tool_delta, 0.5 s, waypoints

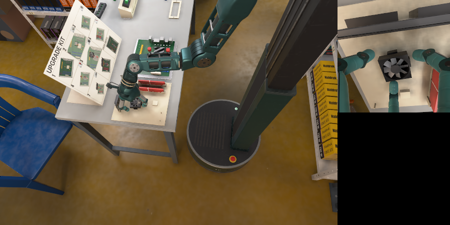R -245 946 488, 0 100 -1, 72 1 69, 74, tips 0 -46 153, 39 23 152, -39 23 153. Base. Camera 968, -8 91 41, 100 9 0

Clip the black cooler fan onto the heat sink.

R499502500500501533499t500500500i500500500m500500500 B500500500
